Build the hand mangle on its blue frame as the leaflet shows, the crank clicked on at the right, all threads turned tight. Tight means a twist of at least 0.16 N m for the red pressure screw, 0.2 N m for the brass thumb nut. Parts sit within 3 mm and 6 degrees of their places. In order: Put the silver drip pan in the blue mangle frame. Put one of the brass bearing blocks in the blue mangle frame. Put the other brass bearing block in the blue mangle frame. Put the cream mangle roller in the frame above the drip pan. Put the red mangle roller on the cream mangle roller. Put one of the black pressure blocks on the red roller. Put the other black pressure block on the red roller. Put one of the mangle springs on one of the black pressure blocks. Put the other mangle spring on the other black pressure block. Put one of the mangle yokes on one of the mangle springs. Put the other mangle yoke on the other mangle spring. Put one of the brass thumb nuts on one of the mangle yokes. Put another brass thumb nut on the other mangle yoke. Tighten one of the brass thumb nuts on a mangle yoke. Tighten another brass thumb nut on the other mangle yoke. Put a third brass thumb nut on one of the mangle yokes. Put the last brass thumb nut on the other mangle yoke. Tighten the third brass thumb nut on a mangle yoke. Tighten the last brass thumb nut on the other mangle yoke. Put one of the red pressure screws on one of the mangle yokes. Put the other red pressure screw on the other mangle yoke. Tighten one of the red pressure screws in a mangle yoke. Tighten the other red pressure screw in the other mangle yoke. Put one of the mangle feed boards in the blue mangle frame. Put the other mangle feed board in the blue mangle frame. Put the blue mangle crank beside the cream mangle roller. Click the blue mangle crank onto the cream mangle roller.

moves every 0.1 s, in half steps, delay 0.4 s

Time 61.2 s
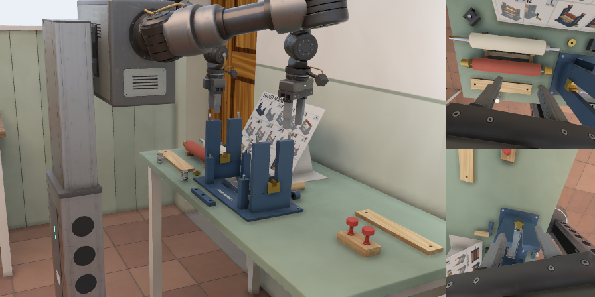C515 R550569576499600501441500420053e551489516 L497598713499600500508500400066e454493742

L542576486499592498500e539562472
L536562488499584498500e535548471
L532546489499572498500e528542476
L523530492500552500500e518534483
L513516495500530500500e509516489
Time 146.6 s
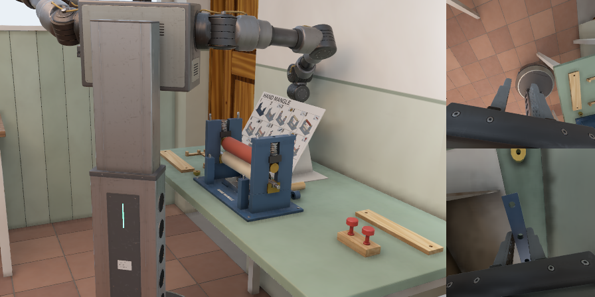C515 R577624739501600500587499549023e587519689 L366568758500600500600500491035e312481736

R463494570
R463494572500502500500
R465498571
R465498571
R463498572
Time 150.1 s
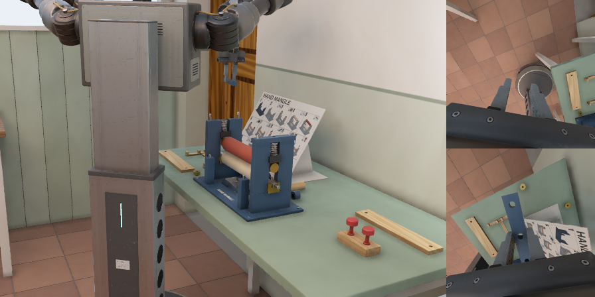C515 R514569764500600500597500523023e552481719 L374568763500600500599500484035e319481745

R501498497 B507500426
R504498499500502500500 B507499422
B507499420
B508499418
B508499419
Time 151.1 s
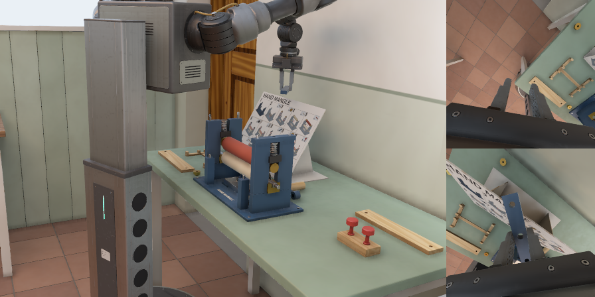C515 R568569712500600500595500469023e578481654 L447568782500600500577500436035e390481795

B504500449
R496496501 B504500459
R497496503 B503500468
L496500501 B502500478
R499498503 B501500489
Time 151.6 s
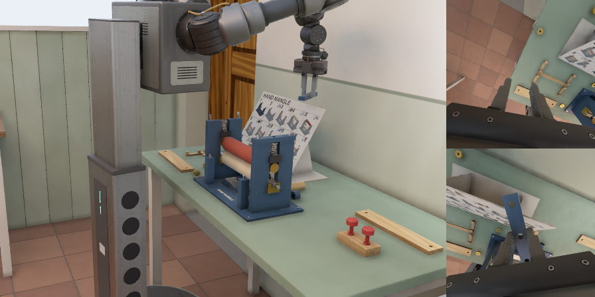C515 R581570681500600501585500448023e577481623 L480568778500600500560500420035e428481804

R497498503500498500500 L494500502 B496500493
B483500488
B467501476
R490492491 L493494492 B454501465
R488490483 B447502460
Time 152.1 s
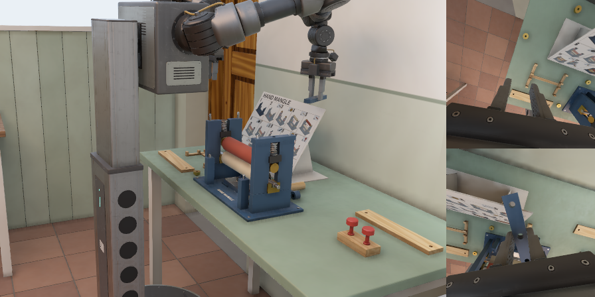C515 R583570671500600500581501442023e575481613 L490568775500600500553500415035e440481805

B444502458
B448502460
B457501468
B472500479
R508502510498500501500 B487500491
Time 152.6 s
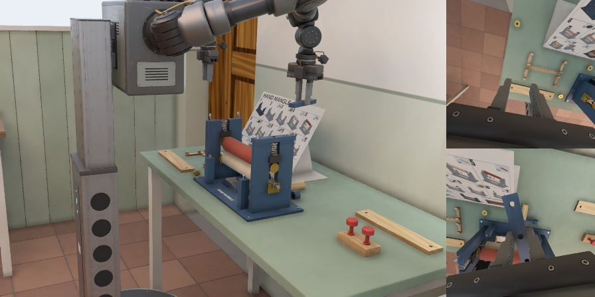C515 R559569638500600501573501431023e548481586 L482567754500600500541500409035e438481793

L506504504
L505502502
hold
hold
hold
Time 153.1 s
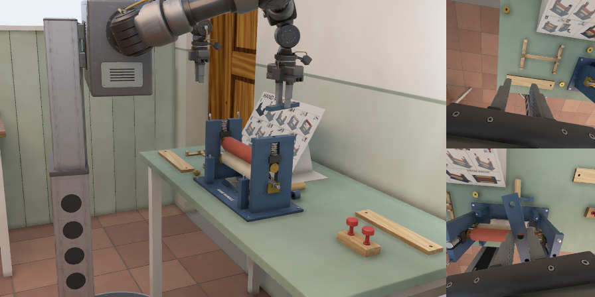C515 R550569629500600500569500428023e531481573 L479568748500600500536500407035e435481787

hold
hold
hold
R487498511500502500500
R466498524500506500500
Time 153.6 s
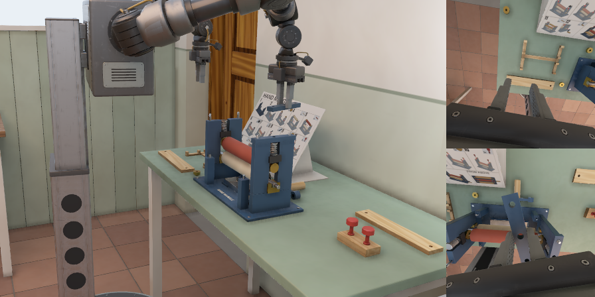C515 R550569629500600500569500428023e531481573 L479568748500600500536500407035e435481787

R439498544500510500500
R416498565500514500500
R403502575500518500500
R399508581500518500500
R397514582501518502500e493506591
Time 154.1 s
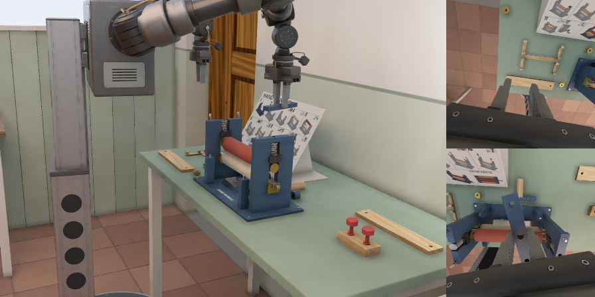C515 R542570635500600500565500424023e532481576 L479568748500600500536500407035e435481787

R398520579501520502500e487508599
R404520573501518502500
R418518562500514500500
R439512544500510500500
R466506524500506500500
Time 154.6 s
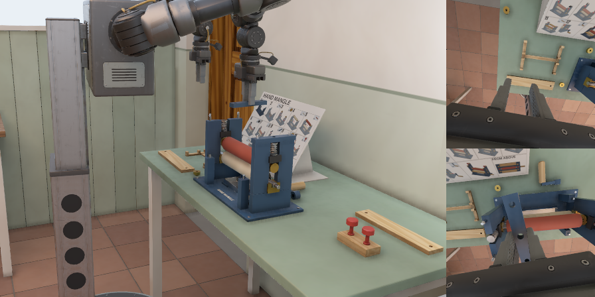C515 R518573655501600500552500415023e530482599 L479568748500600500536500407035e435481787

R486502509
hold
hold
R500498500
hold
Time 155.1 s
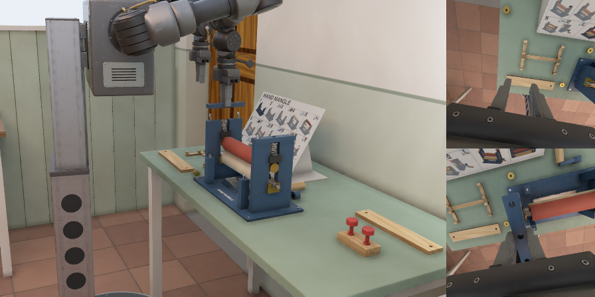C515 R504576665501600500545500411023e527485613 L479568748500600500536500407035e435481787

R498510501500502500500
R497522499
R497524499
R500520500
R500516500
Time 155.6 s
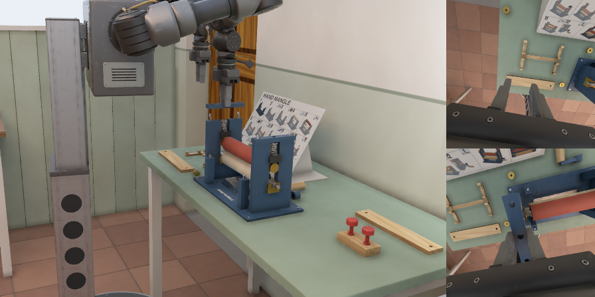C515 R504577665501600500545500411023e527486613 L479568748500600500536500407035e435481787

R497514499
R500508500
R500502500
hold
hold
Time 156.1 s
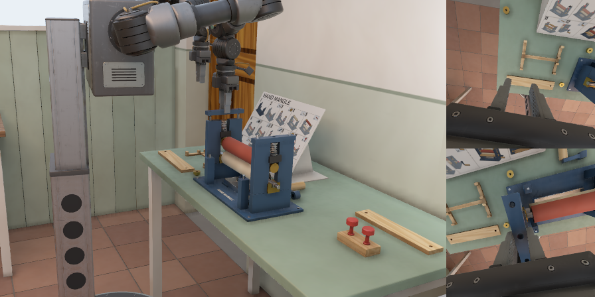C515 R504583665501600500544500410023e528490614 L479568748500600500536500407035e435481787

R500502500
R500508500
R500514500
R500514500
R499512498
R499506498
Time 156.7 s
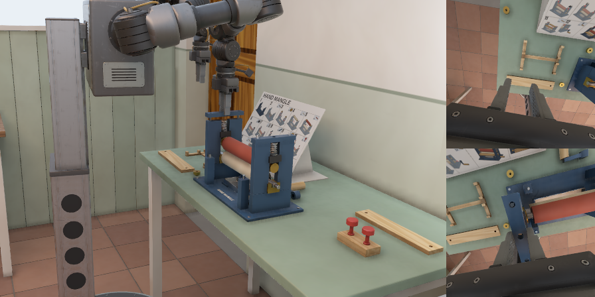C515 R504584665501600500544500410023e529491615 L479568748500600500536500407035e435481787

R500502500
hold
hold
hold
R500502500500500500512
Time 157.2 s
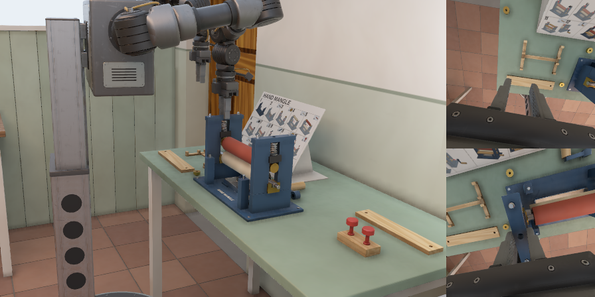C515 R504587665501600500544500410023e529493615 L479568748500600500536500407035e435481787

hold
hold
hold
hold
R499498498
hold
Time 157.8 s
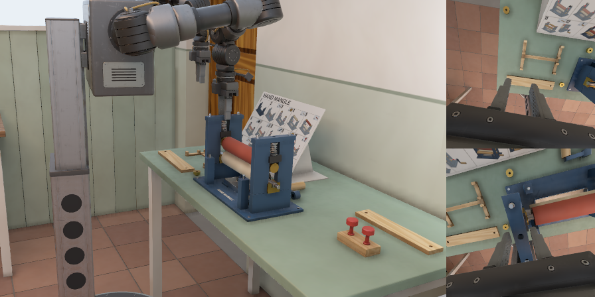C515 R504587665501600500544500410035e529494616 L479568748500600500536500407035e435481787

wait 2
R496484501500492500500
R489466506500480500500
R477450512500460500500
R465448516501438502506e478450516
R457464521500420500500e475458525
R451490525500410500500e475478538
R450520526500406500500
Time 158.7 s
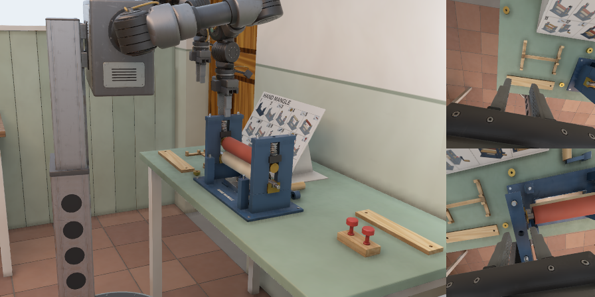C515 R502583666501600500553500415035e527489616 L479568748500600500536500407035e435481787

R451546525500404500500
R453580523500408500500
R455604522500412500500
R462622517500426500500
R471626514500444500500e486606545
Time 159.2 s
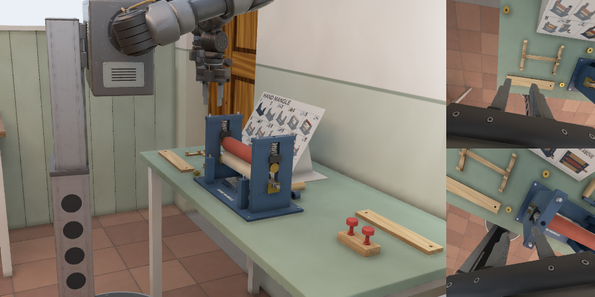C515 R489581673500600500599500485041e521485627 L479568748500600500536500407035e436481787

R484630510503468501500e498632520
R494630502502486499500e500646500
R499622498e497644486
R499606498e491614486
R501576497e490570491
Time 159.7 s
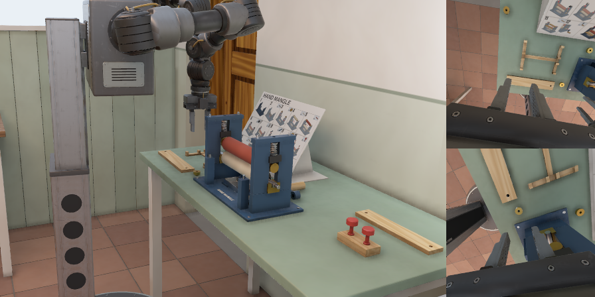C515 R480609677500600499591500541041e517511640 L479568749500600500536500407035e436481787

R501544497e495542491
R500518500e499524492
R500506500
R502500499500500500500
hold
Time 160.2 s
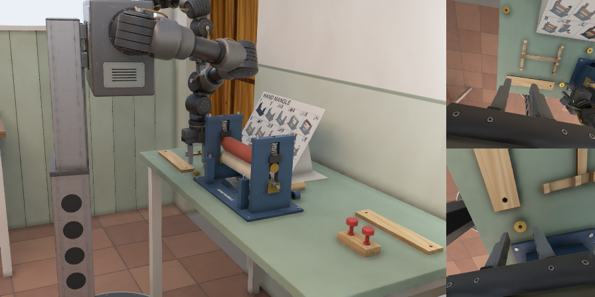C515 R480635677500600500590500544041e515536637 L479568748500600500536500407035e435481787

R500500500500502500500
R499500498500512500500
R499504498500524500500
R499514498500534500500
R499526498500536500500
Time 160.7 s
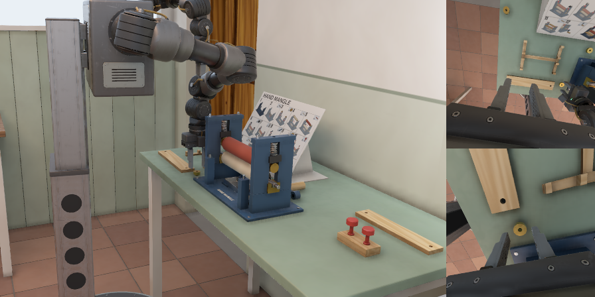C515 R480637677500600500590500544041e515538637 L479568748500600500536500407035e435481787

R500530500500524500500
R498528501500508500471
R498518501
R500506500500500500500
hold
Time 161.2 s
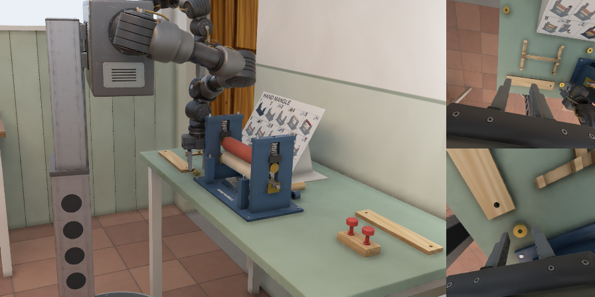C515 R480641677500600500598500520041e514543635 L479568748500600500536500407035e435481787

hold
R499500498
hold
hold
R500502500
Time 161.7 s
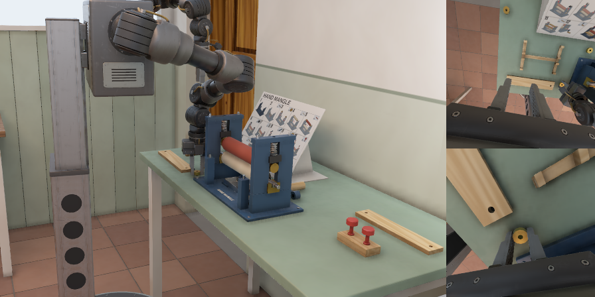C515 R480644677500600500598500520024e513545636 L479568748500600500536500407035e435481787

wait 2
R500484500 L507514508500490500500
R500462500 L515530518500480500507
R500426500 L526558531500462500500
R500396500 L536580543500446500500
R501376502e520394510 L545596552500434500500
R500370500e515374512 L549602557500428500500
R501366497e509360508 L550604559502426499500
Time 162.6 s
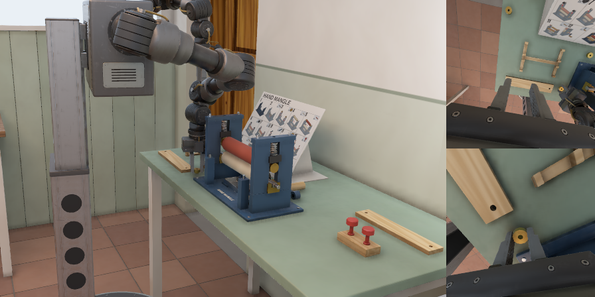C515 R480636677500600500598500520024e516540636 L482574752500600500550500413035e437486788

R504366492e506364494 L550604561502426499500
R513368476498504501500e509368471 L550604561501426497500
R522376461499508503500e512372449 L552604558501426497500
R535388442499510503500e520388423 L552604558501426497500
R544400424498514501500 L551602557502428499500
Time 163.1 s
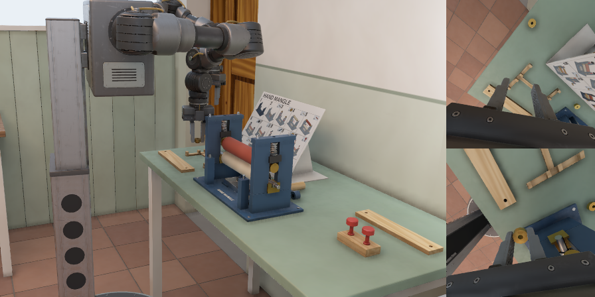C515 R480602676500600500598500520024e519508637 L494601767498600499592501460042e446503788

R553416408500516500500 L547596551502432499500
R559434400500518500500 L543582545503442497500
R564458391498520501500 L528558533503458497500
R566478384498522501500e527486357 L517534518501476497500
R567492382498522501500e512478356 L507514508
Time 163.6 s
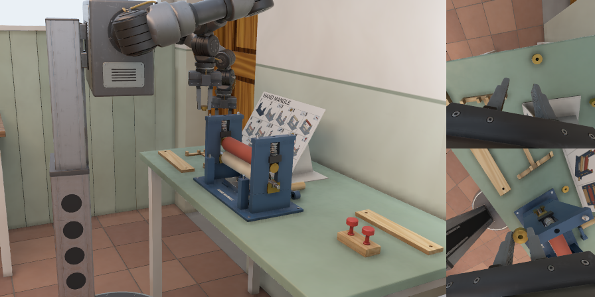C515 R488576663500600500599500511024e525481615 L506626781499600499598502519042e457523781

R569498381498522501500e500480356 L503504501502496499500
R568500384500522500500e491496357
R566500384500522500500 L500500500500500500500
R568500384500522500500e472512364
R569500386498522501500e460498378
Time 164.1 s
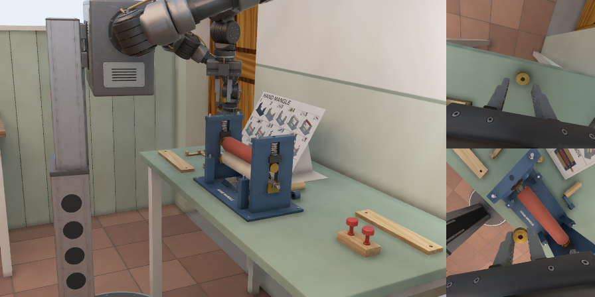C515 R508568631500600500600500490024e530475578 L511637787500600500590500544042e462532776

R564498396499520498500
R554496410499516498500
R537498436497512499500
R523500463497508499500
R512500485
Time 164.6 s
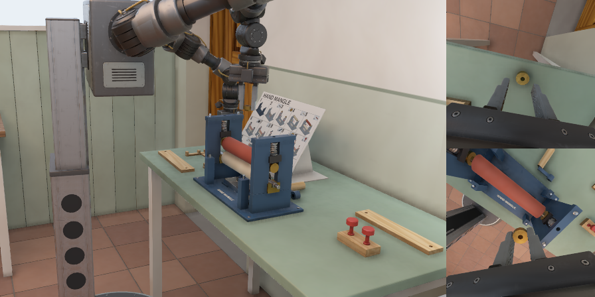C515 R524568603499600500596501472024e522477543 L511637787499600500590501544042e462532776

hold
hold
hold
L499504504
L499510511
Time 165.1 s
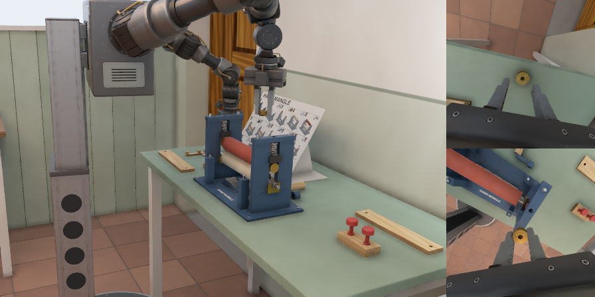C515 R531568591500600500594500465024e519480535 L511637787500600500590500544042e462532776

L499522509
L499530504
L500526500
L500516500501500497471
L500508500
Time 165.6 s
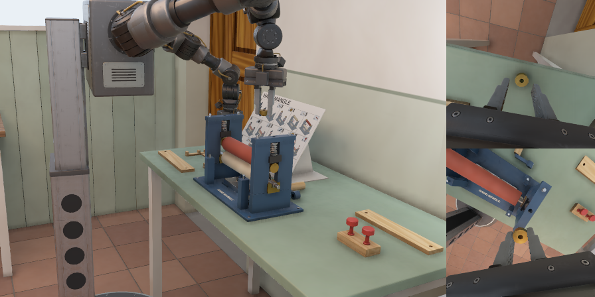C515 R531568591500600500594500465024e519480535 L511638788500600500590500544042e462534775

hold
hold
hold
hold
hold
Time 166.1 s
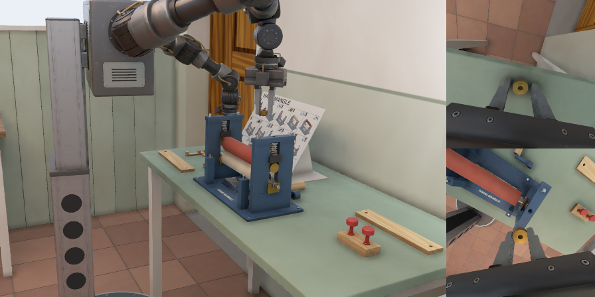C515 R531568591500600500594500465024e519480535 L511643788500600500590499544026e463537773

L500502500
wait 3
R499500498500490500500 L499488492
R497502497500476500500 L497468480498498501500
R494506496500454500500 L493440456498496501500e483448529
R491510492500434500500 L490418434500496500500e477432533
R490514491500420500500 L486406416500496500500
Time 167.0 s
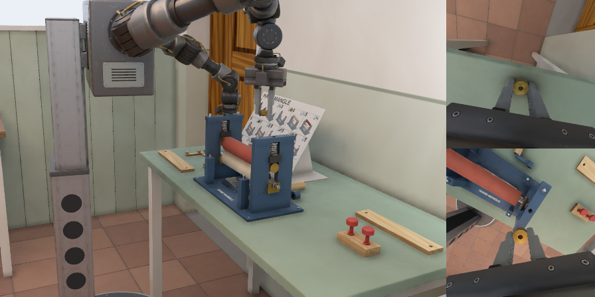C515 R531568591500600499595500468024e519480535 L511643788500600500590499544026e462536774

R490516489500416500500e497506492 L486404410499496503500
R490516491500412500500e497506491 L487404405499494503500
R492516490500412500500e497506492 L487404405499494503500
R493514492500420500500 L485404406498494501500
R493510492500432500500 L486402403498496501500e518430485
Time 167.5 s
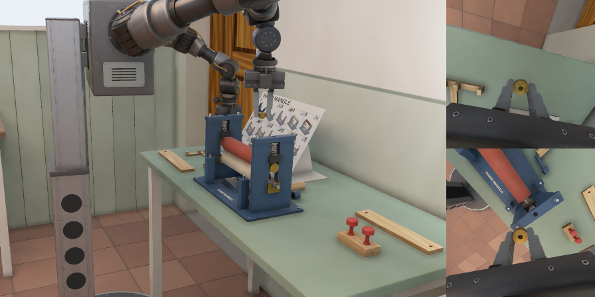C515 R529571589500600499596500526024e519482533 L509622771501600500588499548026e457521781

R494506494502452499500 L486404403501496502500e530406471
R497504497502472499500 L484404404501494502500e533408461
R499502498500488500500 L483406402499494503500e529410456
L485410400499494503500e531416449
R498500501 L482426392499494503500e538434443
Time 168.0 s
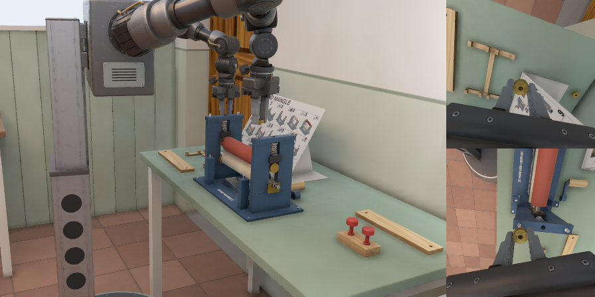C515 R527574587500600500560500580024e518484531 L505597746501600500586499552026e460504779

R498500501500500500500 L481442382499494503500e545452434
L481464371499492503500e556468422
L482484367498492501500e562482409
L481494363500492500500
L479498364498492501500
